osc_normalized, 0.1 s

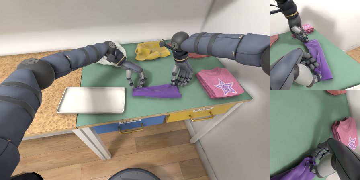R 589 -165 836, -47 17 -86, 54 -72 -44, 21, tips 15 29 124, 21 65 125, 4 65 125, -13 65 122, -27 67 109. L 552 33 835, -45 -18 -88, -16 98 -12, 21, tips 15 -29 125, 21 -64 126, 4 -65 125, -13 -65 122, -28 -67 109. Base. Head 5 52. Camera 125 7 1345, 61 5 -79, 9 -100 0

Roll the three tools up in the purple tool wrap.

[0.010, -0.009, 0.026, 0.002, -0.025, -0.007, 0.56, 0.000, 0.000, 0.000, 0.000, 0.000, 0.000, 0.000, 0.000, 0.000, 0.000, 0.000, 0.000, 0.000, 0.000, 0.000, 0.009, 0.010, 0.025, 0.003, -0.025, 0.005, 0.57, 0.000, 0.000, 0.000, 0.000, 0.000, 0.000, 0.000, 0.000, 0.000, 0.000, 0.000, 0.000, 0.000, 0.000, 0.000, 0.000, 0.000, 0.000, 0.000, 0.000]
